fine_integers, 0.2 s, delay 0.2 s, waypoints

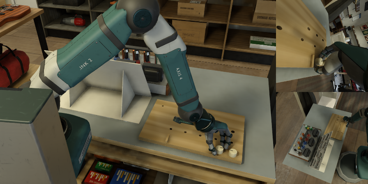R 251 -516 36, -24 -23 -94, 70 -71 0, 36, tips 15 21 124, 23 72 125, 7 72 125. Base. Camera -436 -345 767, 80 13 -59, 14 -99 -3
25127,-51634,3592,27554,11287,-4711,3563,1518,2148,12402,2345,7193,12526,660,7229,12532,0,0,0

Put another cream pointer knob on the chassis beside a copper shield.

25145,-51638,3652,27489,11304,-4710,1625,1629,3649,12206,2346,6380,12433,659,6407,12337,-4,0,-5
